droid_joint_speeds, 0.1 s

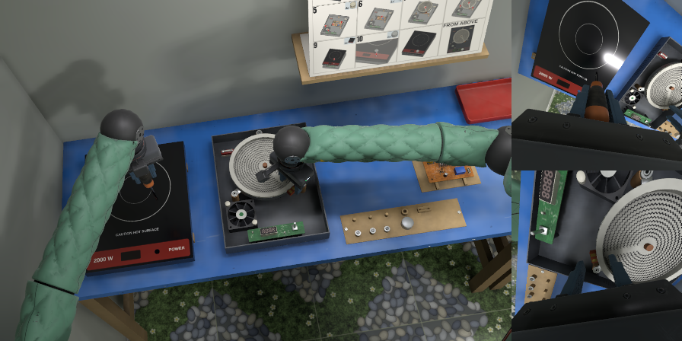R joints 65 17 -81 95 -115 93 -43, 718 115 96, 1 0 -100, 87 49 0, 44. L joints 63 63 -60 100 78 -97 42, 770 470 246, 0 0 -100, 15 -99 0, 29. Torso joints 768. Base. Camera 105 317 1415, 46 -8 -89, -26 -96 -5

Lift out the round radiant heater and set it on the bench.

[-0.05, -0.01, -0.06, -0.06, -0.05, -0.09, -0.03, 0.60, 0.00, 0.00, 0.00, 0.00, 0.00, 0.00, 0.00, 1.00, 0.000, 0.000, 0.000, 0.00]
